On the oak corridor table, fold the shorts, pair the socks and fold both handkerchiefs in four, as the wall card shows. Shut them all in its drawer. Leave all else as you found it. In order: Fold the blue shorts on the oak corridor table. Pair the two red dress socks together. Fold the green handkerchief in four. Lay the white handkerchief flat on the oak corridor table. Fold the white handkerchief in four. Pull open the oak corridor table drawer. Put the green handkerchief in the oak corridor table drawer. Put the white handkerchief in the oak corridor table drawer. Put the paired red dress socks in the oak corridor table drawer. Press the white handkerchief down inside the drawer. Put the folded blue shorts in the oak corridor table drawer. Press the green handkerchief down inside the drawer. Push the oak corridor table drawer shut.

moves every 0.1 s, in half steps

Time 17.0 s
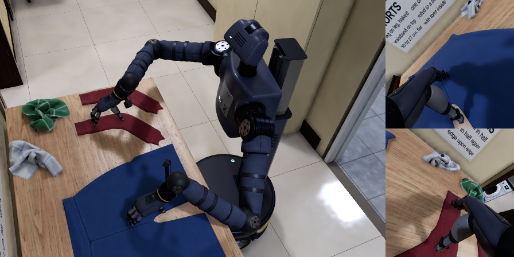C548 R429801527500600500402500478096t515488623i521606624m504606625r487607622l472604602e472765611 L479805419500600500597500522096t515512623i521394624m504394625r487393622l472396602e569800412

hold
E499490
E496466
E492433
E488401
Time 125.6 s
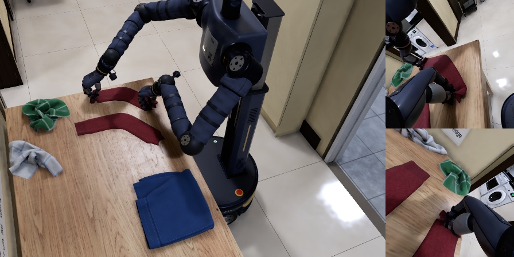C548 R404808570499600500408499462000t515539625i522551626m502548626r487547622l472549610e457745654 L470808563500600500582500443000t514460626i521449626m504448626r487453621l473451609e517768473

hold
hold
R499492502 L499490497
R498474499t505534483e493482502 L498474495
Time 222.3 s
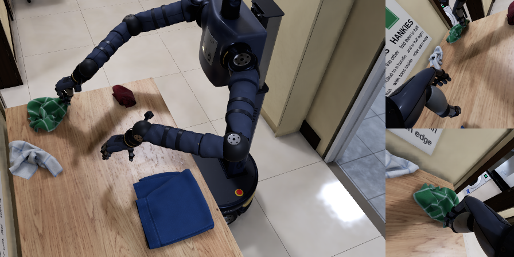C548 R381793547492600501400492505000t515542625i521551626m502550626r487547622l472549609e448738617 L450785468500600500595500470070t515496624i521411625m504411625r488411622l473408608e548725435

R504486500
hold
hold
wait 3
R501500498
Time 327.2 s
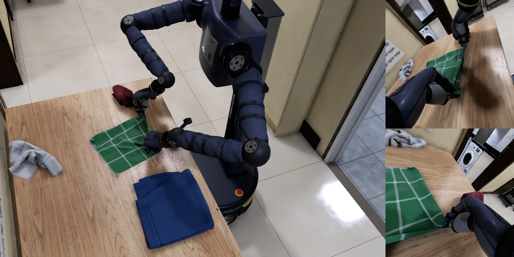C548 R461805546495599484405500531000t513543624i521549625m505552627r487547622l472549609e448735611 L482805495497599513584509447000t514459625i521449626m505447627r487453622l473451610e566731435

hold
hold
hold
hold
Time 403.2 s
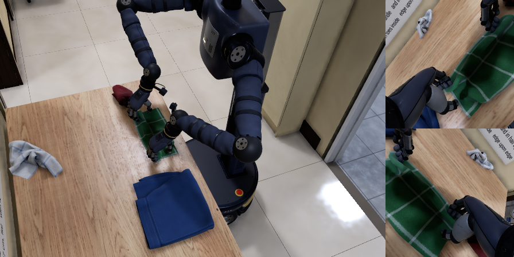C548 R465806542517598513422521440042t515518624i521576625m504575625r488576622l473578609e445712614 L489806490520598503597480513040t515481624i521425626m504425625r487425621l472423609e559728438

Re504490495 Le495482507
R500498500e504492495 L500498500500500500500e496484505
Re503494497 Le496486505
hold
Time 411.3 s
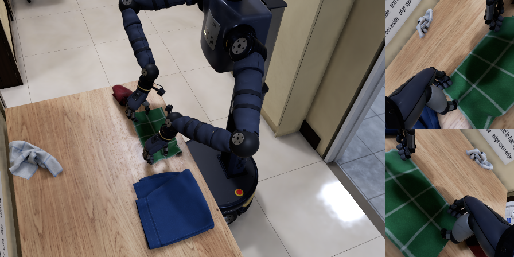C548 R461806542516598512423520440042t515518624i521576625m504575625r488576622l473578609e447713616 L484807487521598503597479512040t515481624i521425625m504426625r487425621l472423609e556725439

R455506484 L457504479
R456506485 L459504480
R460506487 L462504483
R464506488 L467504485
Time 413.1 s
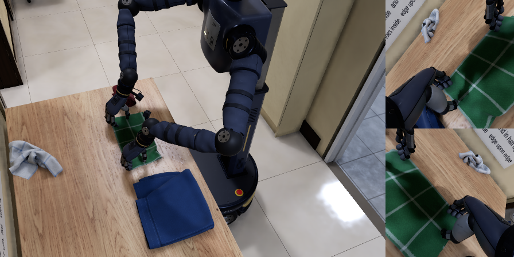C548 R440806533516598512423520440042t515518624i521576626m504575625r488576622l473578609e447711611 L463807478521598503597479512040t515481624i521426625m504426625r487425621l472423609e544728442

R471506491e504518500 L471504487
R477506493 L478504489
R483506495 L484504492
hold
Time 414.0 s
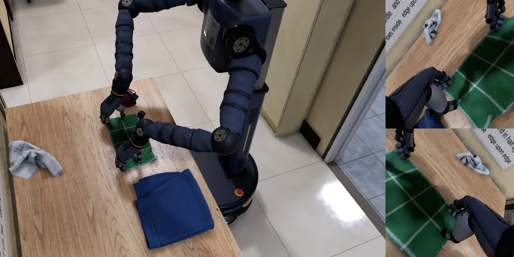C548 R436805532516598512422521440038t515521624i521575626m504573625r488573622l473575609e447713611 L459805476521598503597479513041t515481624i521424626m504425625r487425621l472423609e541728443

R498470499494490500500m500495500r500494500l500495500 L500470500500506500500i500500499
R502482501487478499500t500504500i500494500m500495500r500496500l500495500 L502484501499512502500i500502500e501482492
R500488504486472499500i500495500 L500490504499516502500i500502500e500486494
R498492506484470498500t500501500i500499500m501500500l500498500 L500492506499516502500
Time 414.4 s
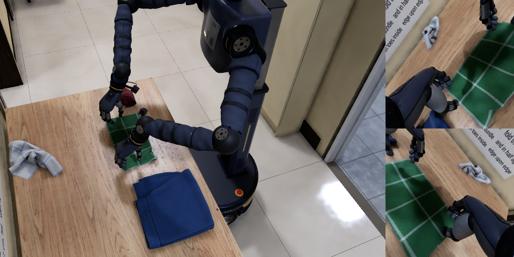C548 R436801532515599507433515427028t515525624i521568626m504567625r488568622l472569609e446710616 L459801477520598501598480504040t515481624i521425626m504425625r487425621l472423609e541724441

R496494505484470498500t500505499i500497499m500498499 L500496506501516503500
R495494507484472498500t500502500i500499500m500499500e497490525 L502496507502514501500
R495494507483472500500t500503500i500497500e496484520 L501496509500514500500
R495496507483472500500t500507498i500495499m500498499e497484514 L500496511499516502500
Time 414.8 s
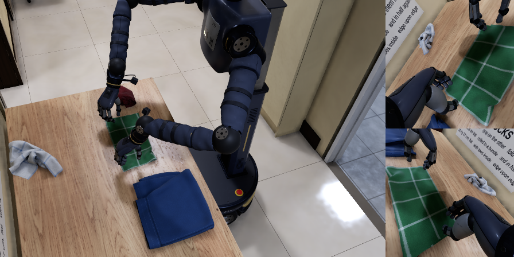C548 R435800533515599498451506413023t516528624i521566625m504566625r488567622l472569609e445708622 L459800478519598499598481493040t515481624i521425626m504425625r487425621l472423609e541723441

R495496507484470498500t500499500i500501500m500501500e499490514 L501498515501516503500
R493494508484472498500i500502500e501504524 L501496515501516503500
R493498508485474501500e507530533 L500498517501516503500
R493498508485474501500e514558542 L500498517499514502500
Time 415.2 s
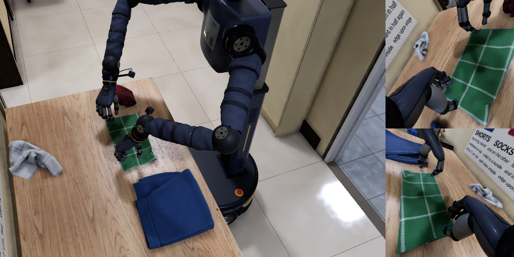C548 R434799534517598490469496405025t515527624i521567625m504567625r488567622l472569609e445709627 L459799481517599497597483481040t515481624i521425626m504425625r487425621l472423609e541723441

R495498509486472499500 L500498517500514500500
R495500509486470499500 L501498520502516501500
R493498508483470500500 L499498519501516503500
R493498506483470500500 L500498522501514503500
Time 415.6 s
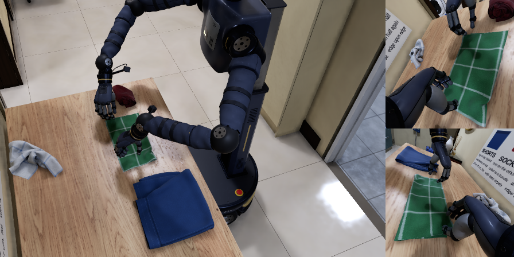C548 R432798535521596483489485402025t515527624i521567625m504567625r488567622l472569609e450724634 L459799485515599495594484470040t515481624i521425626m504425625r487425621l472423609e540723441

R495500507483470500500 L500498522499514502500
R496502505483470500500 L501500524499516502500
R496502505483472500500 L501500526501516503500
R497500503485472501500 L501500526502516501500
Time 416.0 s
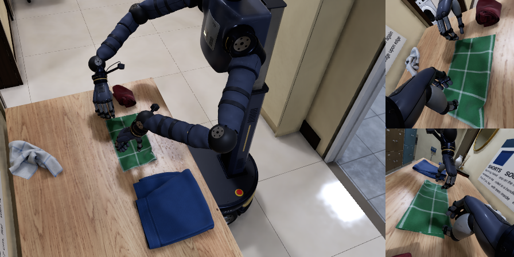C548 R432798536526594476510472404025t515527624i521567625m504567625r488567622l472569609e454733633 L459799491513599494590486460040t515481624i521425626m504425625r487425621l472423609e539724442

R497500501487476499500 L500500528500518500500
R500500500490480498500 L499500530499520502500
L498500538500524500500
R501502498497496501500 L500500545500528500500
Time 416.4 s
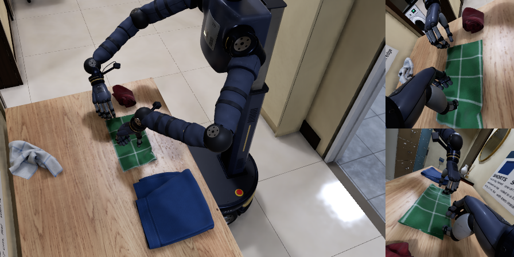C548 R432798536529592473521467408025t515527624i521567625m504567625r488567622l472569609e455736628 L458799498512599492583486446040t515481624i521425626m504425625r487425621l472423609e535724443

R500504500 L498502555500530500500
R500506500 L496502565500530500500
R500506500 L494502575500528500500e454508525
R500508500 L493504579500528500500
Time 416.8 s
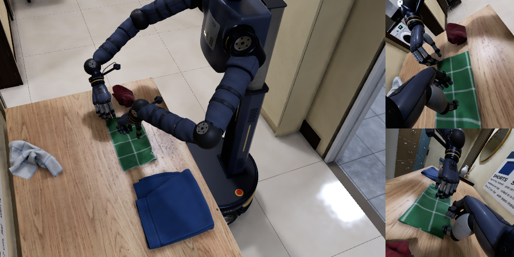C548 R432799536529592473522466408025t515527624i521567625m504567625r488567622l472569609e456737627 L458800512510599489569486429040t515481624i521425626m504425625r487425621l472423609e527726448

R500508500 L493504585500528500500
R500510500 L493504590500530500500
R500508500 L494504586500528500500
R502508501 L494504575502524501500
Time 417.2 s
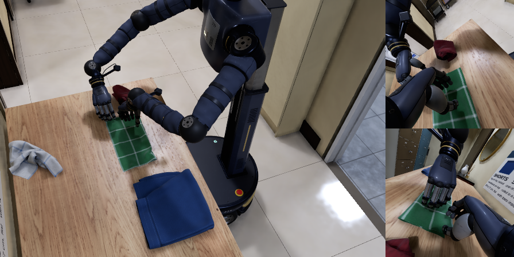C548 R431801536529592473522466408025t515527624i521567625m504567625r488567622l472569609e456738626 L456801530507599487553485416040t515481624i521425626m504425625r487425621l472423609e516730456

R500506500 L496502559502518501500
R500504500 L499502542500512500500
R500502500 L499502523500506500500
L499500508
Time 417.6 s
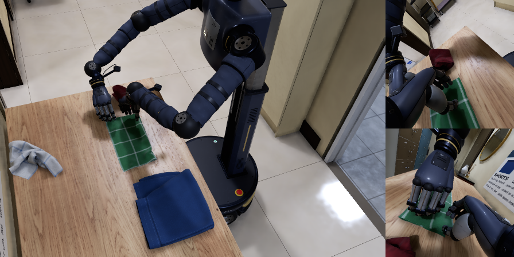C548 R431802536529592473521466408025t515527624i521567625m504567625r488567622l472569609e457738626 L456801538506599487546486412040t515481624i521425626m504425625r487425621l472423609e511732462

R499500502
hold
hold
R499504502 L499504502
R497510503 L499510504
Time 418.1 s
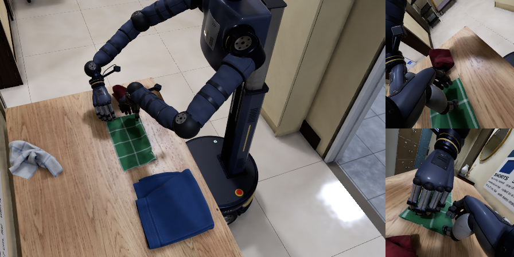C548 R431803536529592473522466408025t515527624i521567625m504567625r488567622l472569609e457738626 L455801538506599487546486412040t515481624i521425626m504425625r487425621l472423609e511732462

R494514504 L499514504
R494516504 L499518504
R497518503 L499518502
R499516502 L502518501e497502503
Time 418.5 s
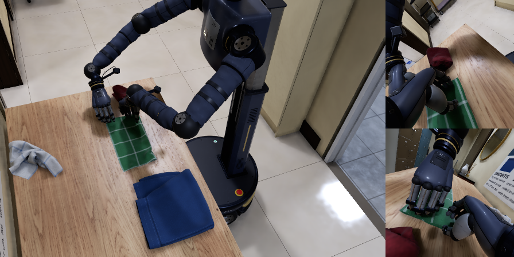C548 R430806537529592473521466408025t515527624i521567625m504567625r488567622l472569609e458740623 L455805539506599487546486412040t515481624i521425626m504425625r487425621l472423609e510734464

R500512500e498498493 L502514501
R501508498 L500508500
Rt499500500r500495500l500495500
Rt499504500i500498500m500499500
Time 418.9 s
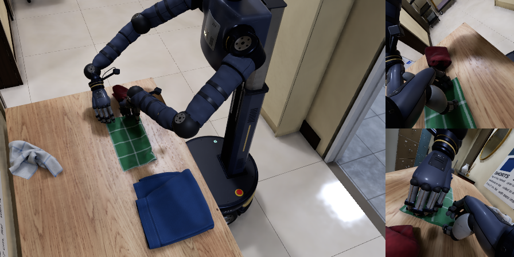C548 R430807537529592473521466408022t516530623i521567625m504567625r488565622l472567609e457739622 L455807539506599487546486412040t515481624i521425626m504425625r487425621l472423609e510734464

R502506501t499505499i500497499m500498499 L498502499
Rl500498500
Rt499500500i500498500m500498500r500498500l500498500 L500500500
Rt499497501i500500501m500500501
Rt499496502i500501501
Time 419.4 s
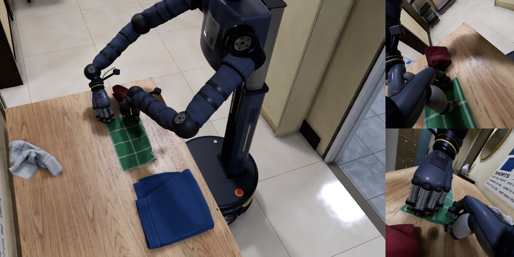C548 R430807537529592473521466408015t516534622i521564625m504565625r488561622l472563609e457739622 L455807539506599487546486412040t515481624i521426626m504425625r487425621l472423609e510734464

Rm500499500r500499500l500499500
Rr500498500l500499500 L504500501
Ri500499500l500498500 L507500505
Rm500499500 L511500504
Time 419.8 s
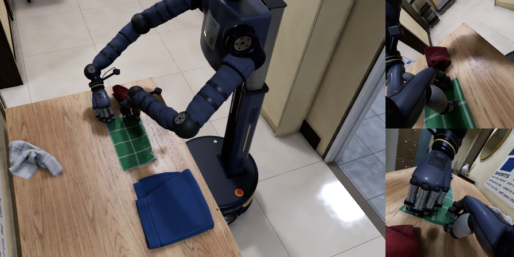C548 R430807537529592473522466408016t516534623i521564625m504564625r488559622l472562609e457739622 L456807539506599487546486412040t515481624i521426626m504425625r487425621l472423609e510734464

L513500505
Rr500499500 L513500505
Rl500499500 L513502505
L513502505
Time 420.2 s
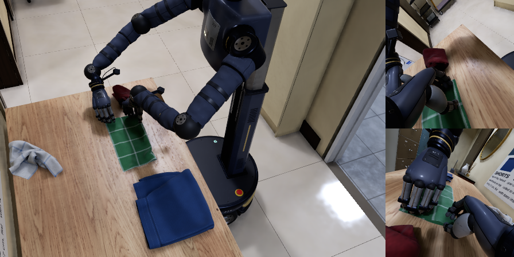C548 R430807537529592473522466408015t516534623i521563625m504564625r488558622l472561609e457739622 L459807540506599487546486412040t515481624i521426626m504425625r487425621l472423609e511735464

L511500504
L507500503
L506500502
hold
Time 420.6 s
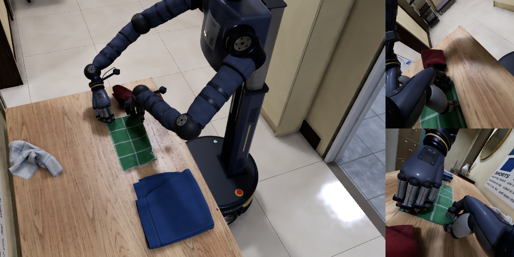C548 R430807537529592473522466408015t516534623i521563625m504564625r488558622l472560609e457739622 L461807541506599487546486412040t515481624i521426626m504425625r487425621l472423609e512735463

hold
hold
R499486502t499495501i500501500m500501500r500502500l500502501 L500482500
R499472502502502501500t499488502i500509501m500509501r499510501l500510501 L500464500
